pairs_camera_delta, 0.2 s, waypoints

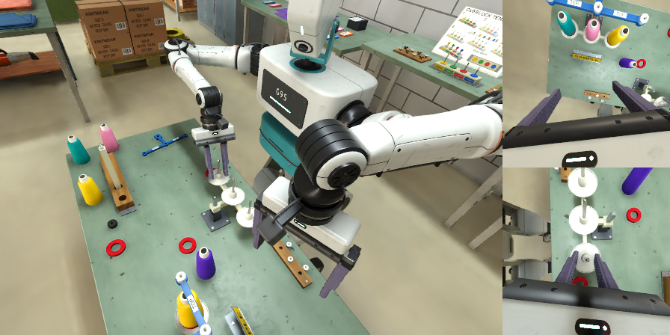R -112 21 927, 6 90 44, -92 22 -32, 39. L 70 169 478, -6 71 70, -79 -47 40, 128. Base. Camera 1499, 6 -71 -70

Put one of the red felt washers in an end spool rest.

R: position x=-1 y=-17 z=-10 rotation rx=+0.5 ry=-0.5 rz=-0.2 | L: position x=+0 y=+0 z=+0 | base forward=+0 left=+0 turn_left=+0.0
